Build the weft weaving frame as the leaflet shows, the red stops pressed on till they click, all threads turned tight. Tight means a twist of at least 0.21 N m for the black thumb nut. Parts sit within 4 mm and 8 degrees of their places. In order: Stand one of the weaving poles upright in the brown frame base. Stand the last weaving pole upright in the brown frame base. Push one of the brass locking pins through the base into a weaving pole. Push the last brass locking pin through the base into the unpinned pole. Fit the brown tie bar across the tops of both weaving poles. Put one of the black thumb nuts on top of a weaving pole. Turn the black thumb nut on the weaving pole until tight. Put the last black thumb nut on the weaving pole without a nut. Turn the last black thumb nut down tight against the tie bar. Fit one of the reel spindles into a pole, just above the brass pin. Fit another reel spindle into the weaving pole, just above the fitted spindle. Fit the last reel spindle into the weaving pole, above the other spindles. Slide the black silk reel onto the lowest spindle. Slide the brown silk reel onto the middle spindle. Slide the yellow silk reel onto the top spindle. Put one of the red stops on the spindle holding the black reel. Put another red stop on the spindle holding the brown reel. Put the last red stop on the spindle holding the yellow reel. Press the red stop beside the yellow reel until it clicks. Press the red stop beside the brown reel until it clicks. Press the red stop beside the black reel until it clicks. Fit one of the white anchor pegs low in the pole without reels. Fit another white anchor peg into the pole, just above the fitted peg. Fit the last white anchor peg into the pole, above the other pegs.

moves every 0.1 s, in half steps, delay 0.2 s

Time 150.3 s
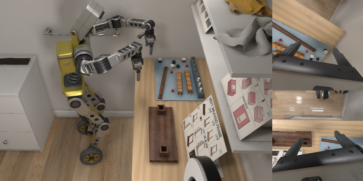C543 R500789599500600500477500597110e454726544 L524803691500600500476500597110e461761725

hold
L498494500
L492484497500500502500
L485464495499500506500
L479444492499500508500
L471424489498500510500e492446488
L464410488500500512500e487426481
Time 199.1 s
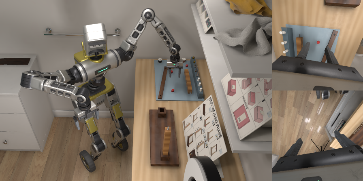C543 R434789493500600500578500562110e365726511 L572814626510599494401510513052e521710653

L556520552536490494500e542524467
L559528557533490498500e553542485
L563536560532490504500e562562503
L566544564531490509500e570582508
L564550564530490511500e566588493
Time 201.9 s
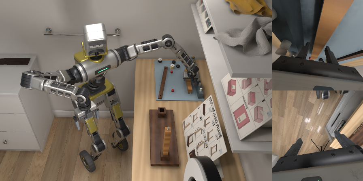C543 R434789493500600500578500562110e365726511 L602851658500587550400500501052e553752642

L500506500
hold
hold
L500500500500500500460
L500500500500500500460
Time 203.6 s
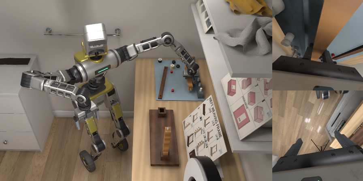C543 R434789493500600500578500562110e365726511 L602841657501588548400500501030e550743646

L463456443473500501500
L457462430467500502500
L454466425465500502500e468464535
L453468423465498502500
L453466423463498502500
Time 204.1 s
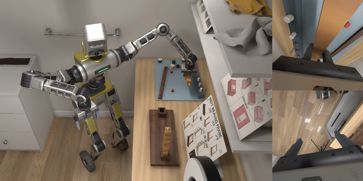C543 R434789493500600500578500562110e365726511 L593828642500597526400500502030e541731655

L453464423464500500500
L453464423464500500500
L453464421465500502500
L453464423465500502500
L453462423463500502500
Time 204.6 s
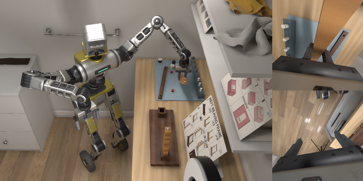C543 R434789493500600500578500562110e365726511 L580819620501600492400501501030e533726666

L453462423463500502500e482504531
L453462423463500502500e485506526
L453460423463500502500
L452460425463500502500
L454458425464500500500
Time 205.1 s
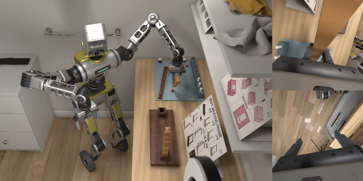C543 R434789493500600500578500562110e365726511 L567809599500591459400500501030e528728674

L454458425464500500500
L454460425463500502500
L454460427463500502500
L456460429465500502500
L457466434467500500500
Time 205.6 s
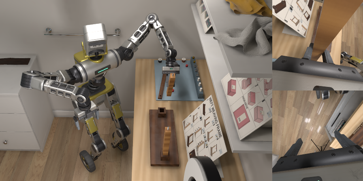C543 R434789493500600500578500562110e365726511 L555798578500571430400500500030e529734679

L465478447472500499500
L474490461480500500500
L486500477487500502500
L494506489
L498506498498500500500
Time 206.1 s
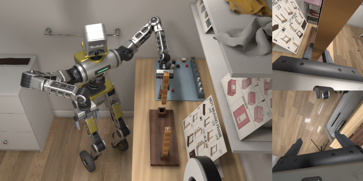C543 R434789493500600500578500562110e365726511 L545791563500552414400500500030e533737676

hold
hold
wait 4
L500504500
L498510500
L498522500
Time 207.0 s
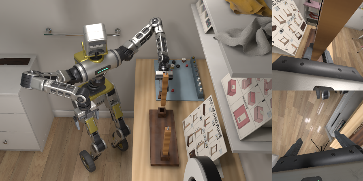C543 R434789493500600500578500562110e365726511 L545793562500550414400500500030e534738675

L498532502
L498540502500502500500
L498542502
L500536500
L500528500
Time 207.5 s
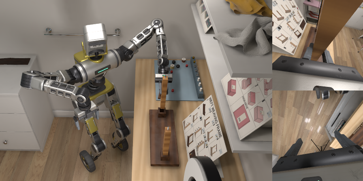C543 R434789493500600500578500562110e365726511 L544800562499550414400500501030e537741674

L500516500
L500506500
hold
hold
L498500502
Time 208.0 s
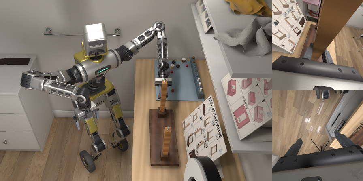C543 R434789493500600500578500562110e365726511 L544806562499550414400500501030e539744673

L498502502
hold
L500504500
L500506500
L500506500
L500506500
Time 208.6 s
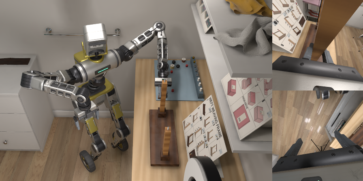C543 R434789493500600500578500562110e365726511 L544807562499550414400500501030e539744673

L500508500
L500510500
L500508500
L500510500
L500510500
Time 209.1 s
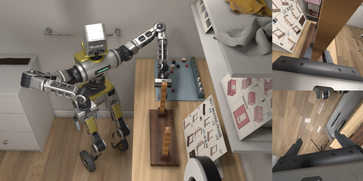C543 R434789493500600500578500562110e365726511 L544810562499550414400500501030e540746672

L500510500
L500510500
L500510500
L500508500
L500510500
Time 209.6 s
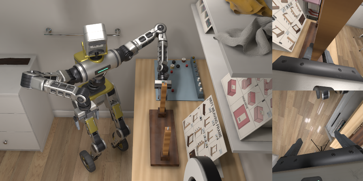C543 R434789493500600500578500562110e365726511 L544813562499550414400500501030e542748672

L500510500
L498510500
L498510500
L500510500
L500510500
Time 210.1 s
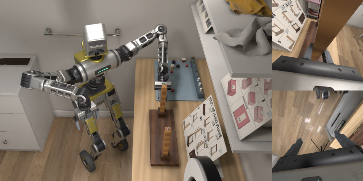C543 R434789493500600500578500562110e365726511 L544815562499550414400500501030e542749671

L500508500
L500508500
L500510500
hold
L500500500
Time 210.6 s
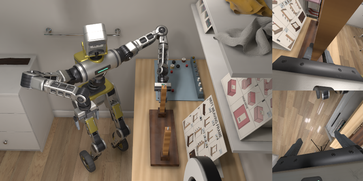C543 R434789493500600500578500562110e365726511 L544818562499550414400500501030e543751671

hold
hold
hold
hold
hold
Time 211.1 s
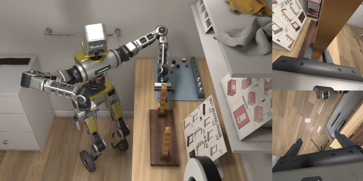C543 R434789493500600500578500562110e365726511 L544818562499550414400500501030e543751671

L500502500500500500516
hold
hold
hold
hold
L501498504
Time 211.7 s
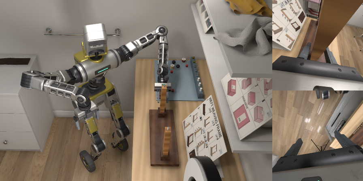C543 R434789493500600500578500562110e365726511 L544818562499550414400500501046e543751671

L500494510
L500492520
L501490529
L501490531
L500490533
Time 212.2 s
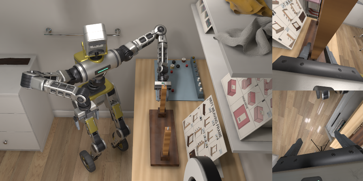C543 R434789493500600500578500562110e365726511 L544816567499550414400500501046e540753677

L500490535
L502488535
L507488542502496500500e464488532
L515490553502490502500
L527494566504482503500
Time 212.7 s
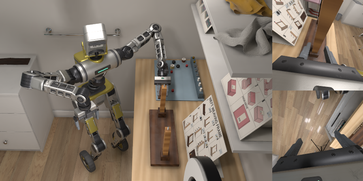C543 R434789493500600500578500562110e365726511 L545813577500551414400500500046e531754687

L538498572503474505500
L546504575505468507500
L552508576505466507500
L554508576507466507500
L551508578507464507500
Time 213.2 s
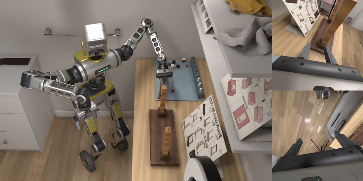C543 R434789493500600500578500562110e365726511 L554813594517554417403496478046e517750696

L551508578505464507500
L551508578505464505500
L551508580507464505500
L551508582507464507500
L552508584505464507500
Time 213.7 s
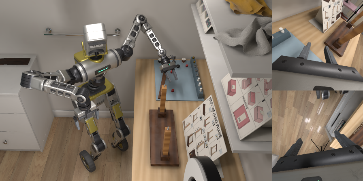C543 R434789493500600500578500562110e365726511 L569815619541560431418492443046e504743700

L552508586505464505500
L550508588505464505500
L549508590503464505500
L549508592504464503500
L549508594506464503500
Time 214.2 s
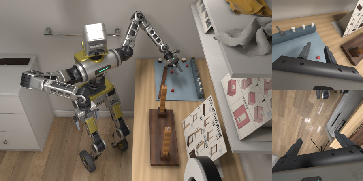C543 R434789493500600500578500562110e365726511 L583817643558565451443490419046e501738698

L549506592505464505500
L549506590503464505500
L547508589503462505500
L545510589503462505500
L544508587506464503500
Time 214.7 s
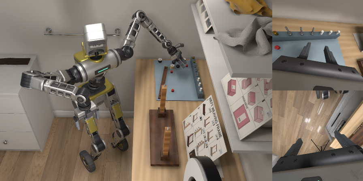C543 R434789493500600500578500562110e365726511 L596819669568569476474492404046e506734694

L542508585506464503500
L542508583503464505500
L541508580503464505500
L539508580504462503500
L541508580504462503500
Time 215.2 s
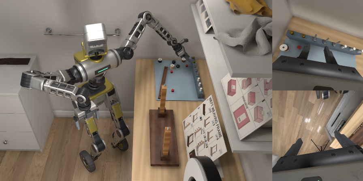C543 R434789493500600500578500562110e365726511 L607822692569573502509495401046e518732686

L539510580506464503500
L537512578506466503500
L533516569504468503500
L527522555502474502500
L518524538502482502500
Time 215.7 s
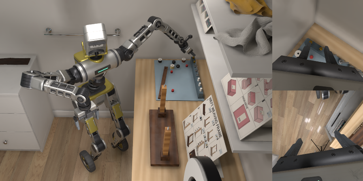C543 R434789493500600500578500562110e365726511 L618825714562574527542499409046e535737674

L509520520
L503514509502496500500
hold
hold
hold
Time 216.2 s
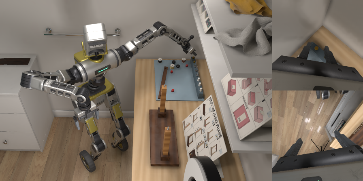C543 R434789493500600500578500562110e365726511 L620830720558574534550500413046e540744671

hold
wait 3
L500504500500500500490
L502512500
L504524501498500500500
L506532503
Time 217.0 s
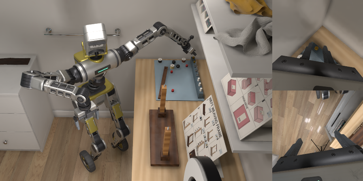C543 R434789493500600500578500562110e365726511 L620831719558574534550500413036e541745671

L508536503
L506534503
L504526503
L504514501500502498500
L502506500
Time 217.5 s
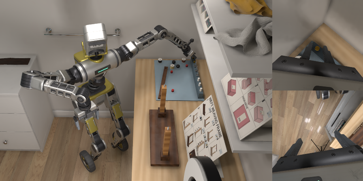C543 R434789493500600500578500562110e365726511 L622839720558574533550500413036e542753673

L500502500500500500500
hold
hold
L500498500500500500464
hold
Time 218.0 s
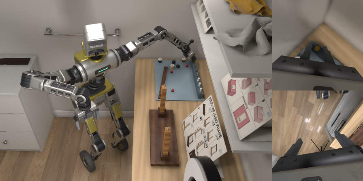C543 R434789493500600500578500562110e365726511 L622840720558574533549499413036e542754674

L500500500
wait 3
L500492500
L500480500
L500460500
L500444500
